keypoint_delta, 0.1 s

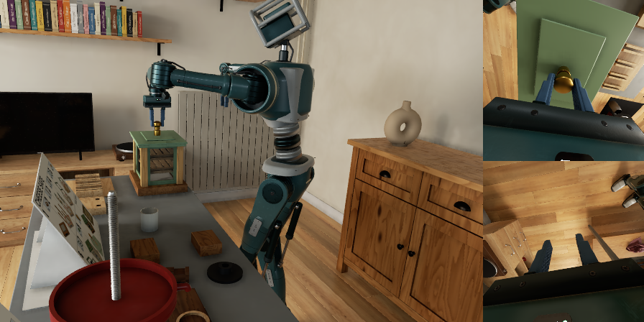R -85 295 2253, 0 100 0, 46 0 -89, 44. L -349 312 1631, 0 100 1, -92 0 -40, 32. Base. Camera 593, 2 27 96, 100 -6 0

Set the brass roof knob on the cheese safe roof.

R500500500500500500500500500 L500501501486500491512500506 B500500500
